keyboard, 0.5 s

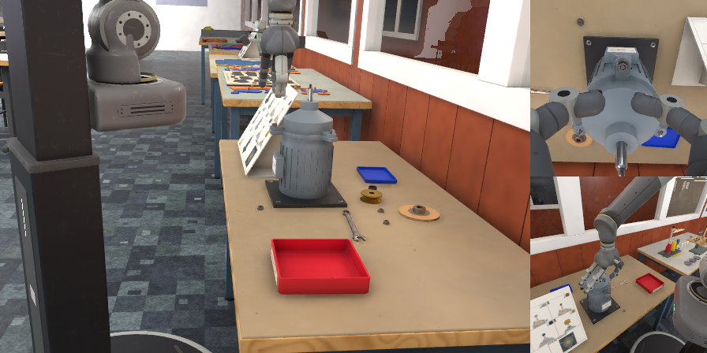R 41 204 1341, 0 100 0, -9 0 100, 24, tips 0 -25 158, 30 125 157, 0 22 160, -30 124 157. Base. Camera 488, 1 31 95, 100 -4 0

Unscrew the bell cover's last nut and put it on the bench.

> a5 f34 w4 q2 x1
